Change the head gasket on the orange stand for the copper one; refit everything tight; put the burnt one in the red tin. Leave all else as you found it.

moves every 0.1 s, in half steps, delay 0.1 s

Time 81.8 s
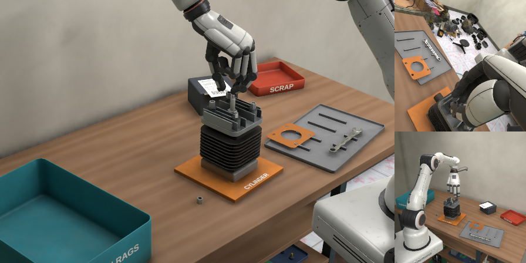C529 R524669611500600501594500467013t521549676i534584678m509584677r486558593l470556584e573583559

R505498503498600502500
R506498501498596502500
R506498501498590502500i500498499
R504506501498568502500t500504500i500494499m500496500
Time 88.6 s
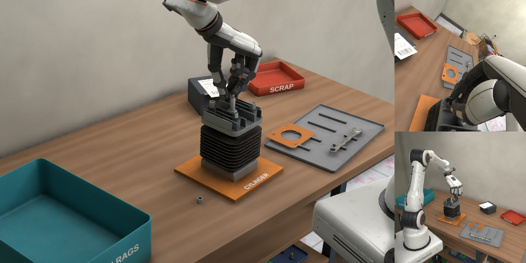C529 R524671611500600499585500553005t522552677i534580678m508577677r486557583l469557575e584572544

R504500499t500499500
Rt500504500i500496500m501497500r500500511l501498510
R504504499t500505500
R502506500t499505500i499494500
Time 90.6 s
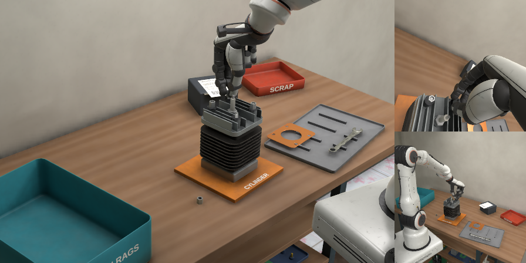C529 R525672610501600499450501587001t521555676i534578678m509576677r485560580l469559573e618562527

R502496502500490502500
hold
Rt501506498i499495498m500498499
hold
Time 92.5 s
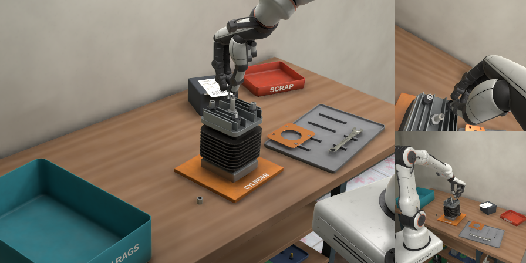C529 R525669610500600499448501586001t521555676i534578678m509576677r486561579l468560572e620562526

R481472461500526500500t502508498i498494498m500496498
R468480444500532498500t502509497
R460488432500534498500t502510497
R454496422500536498500
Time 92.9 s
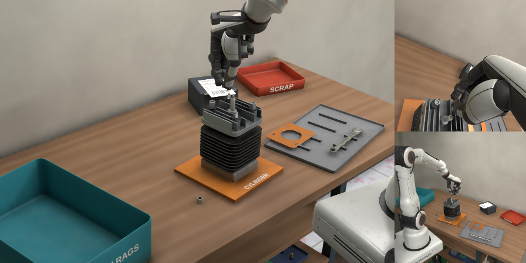C529 R520663603499600500465500594001t521555676i534578678m509576677r486561579l468560572e621562525

R452500421498538500500
R452502421498536498500
R452504421498536498500
R457512428496536499500
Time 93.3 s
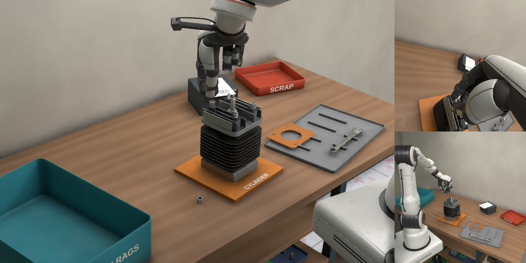C529 R509662584499600501496499600001t522555676i534578678m509576677r486561579l468560572e608563528

R463524439496538499500
R474544456496536499500
R483562470498536498500
R494580487498538498500
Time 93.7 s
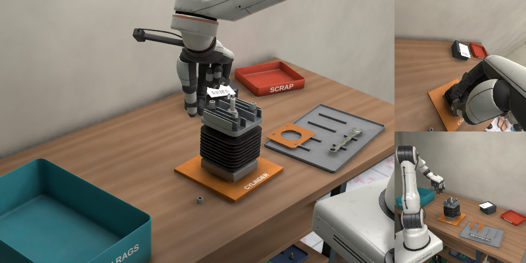C529 R501669572500600500524500597001t522555676i534578678m509576677r486561579l468560572e592567528

R497588496498536500500
R500592500498536500500
R502590500498536500500
R502590500498536500500
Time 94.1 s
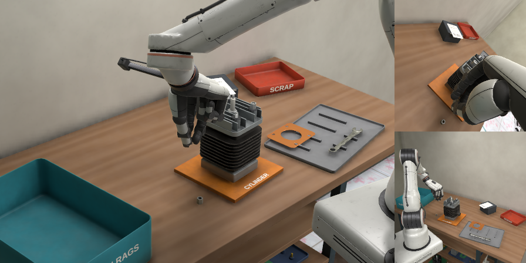C529 R500686571500600500548500588001t522555676i534578678m509576677r486561579l468560572e579572530

R502588500498536500500
R502586500498534500500
R502576502500530502500
R502564502500522502500
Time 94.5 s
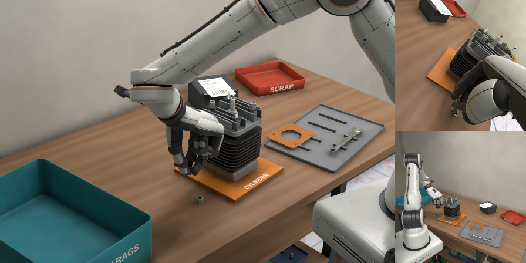C529 R500707571500600500572500570001t522555676i534578678m509576677r486561579l468560572e562584533

R502550500498516500500
R502532500498508500500
R502520500
R502510500500500502500
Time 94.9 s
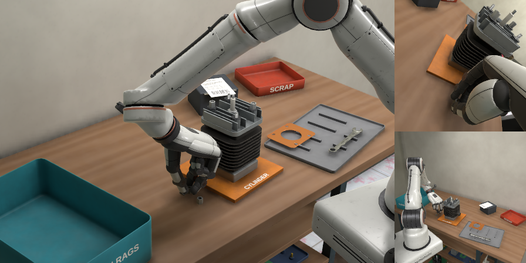C529 R500717571500600500579500562001t522555676i534578678m509576677r486561579l468560572e558588535

R502504500t501506499i499494498m500498499
hold
hold
Ri499495498
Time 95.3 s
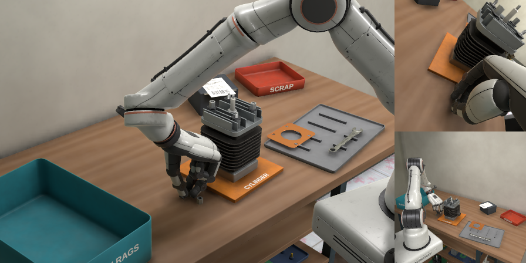C529 R500719571500600500579500562001t521555677i534578678m509576677r486561579l468560572e557589535

hold
Rt501505499i499496499
Rt500502500i499499500m500499500
Rt500499500i500501500m500501500
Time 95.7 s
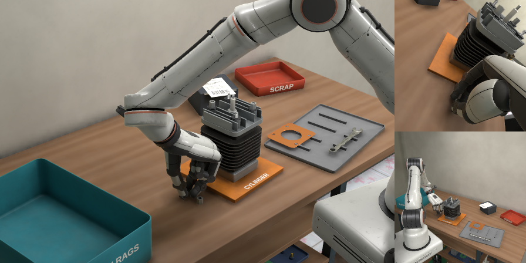C529 R500719571500600500579500562001t521555677i534578678m509576677r486561579l468560572e557589535

Rt500499500i500501500m500502500
Rt500498500i500502500m500502500
Rt500497500i500502500m500503500
Ri500503500m500503500
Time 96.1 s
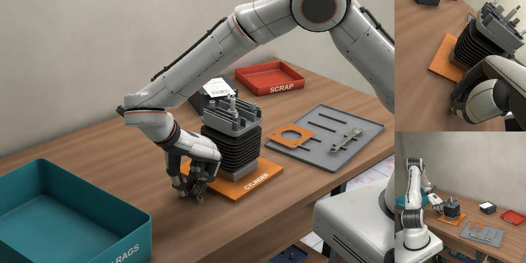C529 R500719571500600500579500562005t521553677i534580678m509578677r486561579l468560572e557589535

Rm500503500
Rr500499502l500499502
Ri499500500r500500506l501496505
Rr500498506l501498505
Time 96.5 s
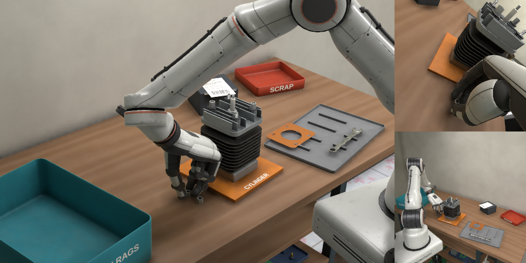C529 R500719571500600500579500562010t521551677i535583678m509581677r486561580l468560572e557589535

R502494500m500501501r500495507l501498508
R502486500t500498500i500502500m500503501r500496506l501499506
R502476500500504500500t500495500i500505500m500505501r500498505l501499506
R502464500500508500500t500498500i500501500m500502500r500500503l501499503
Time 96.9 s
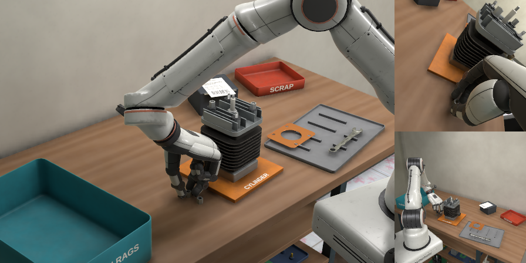C529 R500718571500600500579500562011t521550677i534583678m509583678r486556589l469556581e558588535

R502452502500514500500t500498500i500501500m500501500r500500503l501500502
R502442502500520500500r500501502
R502432502500526500500r500501502l500500501
R502428502498532498500
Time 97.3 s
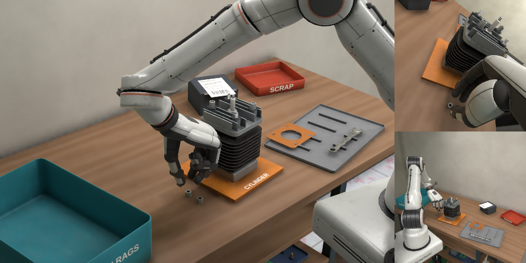C529 R500706571499600500586501551016t521547677i534585678m509585678r486557593l470556584e561585536

R502428502498536498500
R502426502500538500500
R504428501500538500500
R504426501500540498500
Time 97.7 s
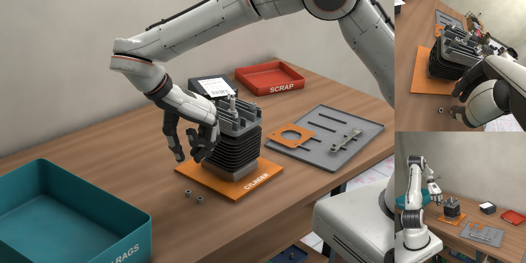C529 R500690572499600500596501527017t521547677i534585678m509585678r486557594l469555585e563584538

R502426502498540498500
R503428504498538500500
R507430503500538500500
R511434506500538498500
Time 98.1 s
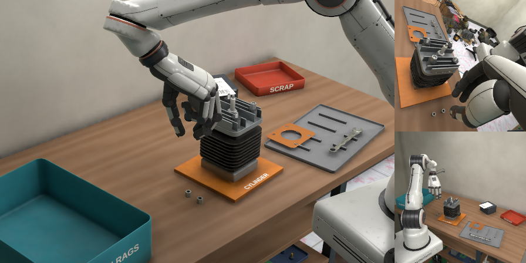C529 R501676572499600499600501501017t521547677i534585678m509585678r486557594l469555585e564584541

R518444511500540498500
R528456522500540498500
R541472530498538500500
R550484534498536500500
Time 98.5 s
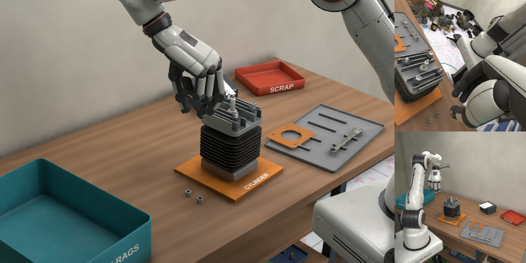C529 R505663575500600500595500469017t521547677i534585678m509585678r486557594l470555585e568581546

R557492539500538500500
R560498541500538498500
R564500544500538498500
R565500546500538500500
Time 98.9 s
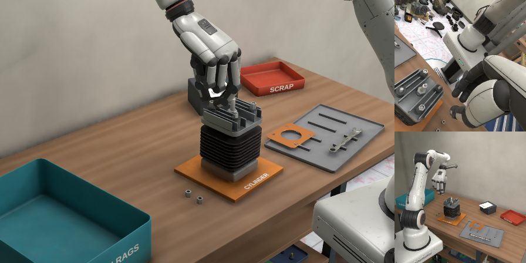C529 R515662583500600500584500446017t521547677i534585678m509585678r486557594l470555585e574578549

R562498542500538500500
R562498540498538498500
R557500539500538498500
R553506536500538500500
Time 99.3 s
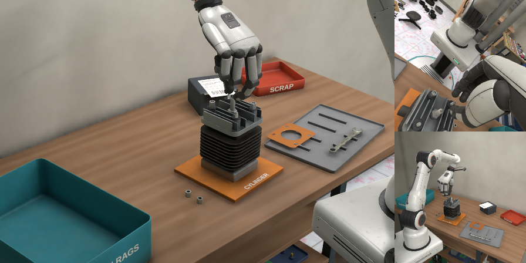C529 R528662592500600499565500424017t521547677i534585678m509585678r486557594l470555585e583575554

R541510526500536500500
R530514519500534500500
R518518511500528500500
R511518504500522500500
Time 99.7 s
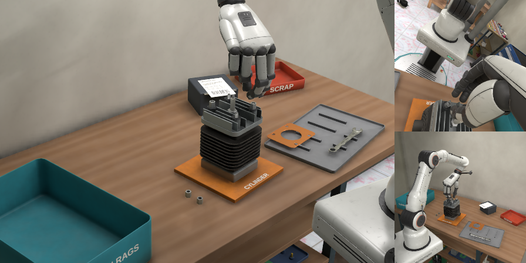C529 R537665599500600499542499409017t521547677i534585678m509585678r486557594l470555585e589574557

R506512501502516500500
R504506499502510502500
R502502498500504502500
hold
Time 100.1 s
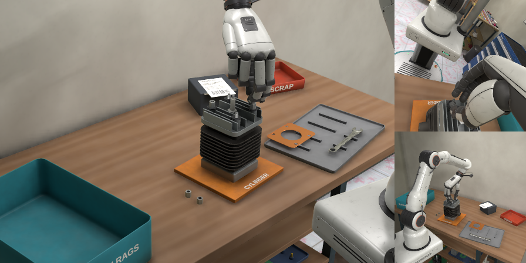C529 R538668599500600500529500404017t521547677i534585678m509585678r486557594l470555585e590573558

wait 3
R504498499
hold
hold
R504498497
hold
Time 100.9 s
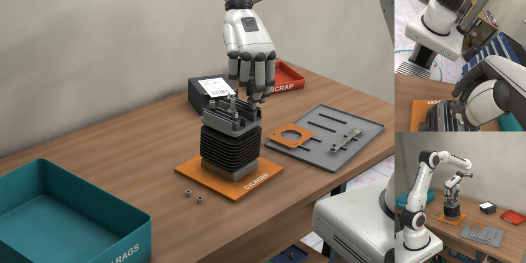C529 R538668599500600500529500404017t521547677i534585678m509585678r486557594l470555585e591573558

hold
hold
R502506500t500502500i500499500m500499500
R502514500
R502516500
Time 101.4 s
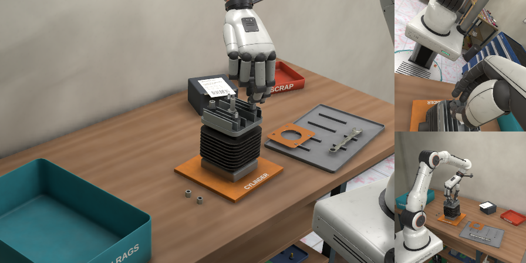C529 R538669599500600500529500404016t521547677i534585678m509585678r486557594l470555585e590573558

R502516500t500503500i500496500m500496500
R502514498t500506500i500494500m500494500
R504510497i500494500m500494500
R504504499t500506500i500494500m500494500
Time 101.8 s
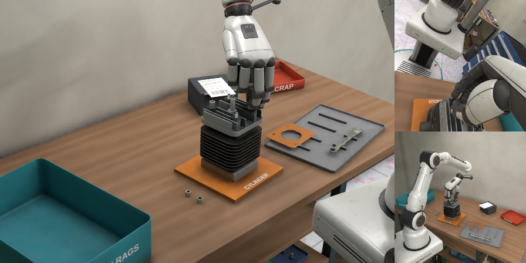C529 R538673599500600499529500404006t521552677i534580679m509580679r486557594l470555585e590574559

Rt500501499i500493499m500499499
Rt501505498i499497499m500498498r500500499l501500499
R502502500500498500500t501509497i499497498m500496497r500500496l501501497
R502500500500478500500t501513496i498497498m500494497l501501496
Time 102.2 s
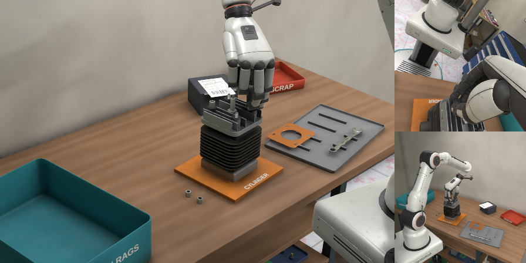C529 R538673599500600499529500404002t521554677i534577678m509579678r486557593l470555584e589574559

R502498498500454500500t501508498i499498499m500496499r500500496l501501496
R502498498502426500500i499497499r500500496l501501496
R501498496502402500500t501509497m500496498r500500496
R501500496502394500500t501511497i499496498m500495498r500501496l500501497
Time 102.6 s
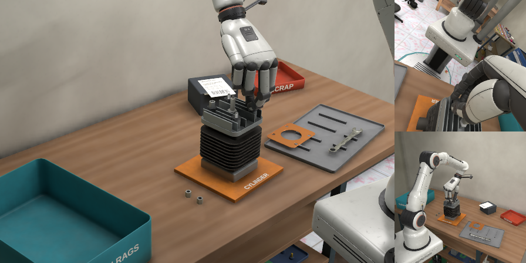C529 R538673599499600499559500419001t522555677i533577678m509578678r486557588l470557580e586575557

R501500496502392498500t500511496r500501496l500500497
R501498496504392497500i499495498r500501496l500501497
R501498496504392499500r499501496l500501497
R503498495502392500500l500501497
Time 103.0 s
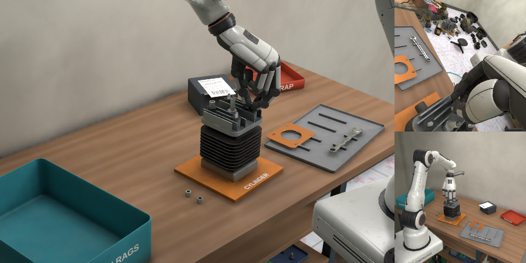C529 R537673599499600499600501498001t522555676i534577678m509577678r486558583l470558575e588570544

R506498497502394500500r499502498l500501498
R506496497504390499500
R506496497504392501500
R506496497502394502500i499496499r500502499l500500499
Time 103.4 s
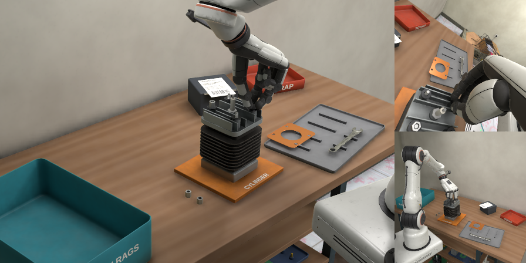C529 R538673598500600499570500571001t522555676i534577678m509577678r486560580l469559573e606563532

R506496497502392502500
R506496499503400504500
R506496499501402504500t499509497m500497498
R506496499501418504500t500504499i500498499m500499499
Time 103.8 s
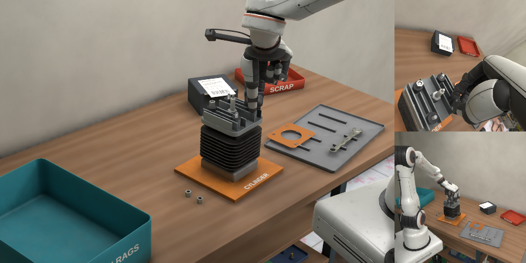C529 R538674598501600499498501600001t522555676i534577678m509577678r486561580l468559572e627562522

R504496499503438504500t500499500i500500499m500500499
R504492501503464504500t500498500i500501500m500501500
R502488502t500498500i499502500m500501500
R502486500t500498500i499502500m500502500
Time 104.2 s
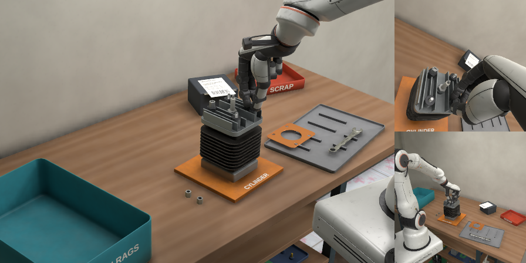C529 R539673598501600500460501592004t522553676i534579678m509579678r486561580l468559572e632563517

R502488500500504502500t500496500i500503500m500504500
R500492500498524500500t500497500i500503500
R500496500498550500500i500503500m500503500r500500504l500500504
R498498500500568500500r500497508l501498504
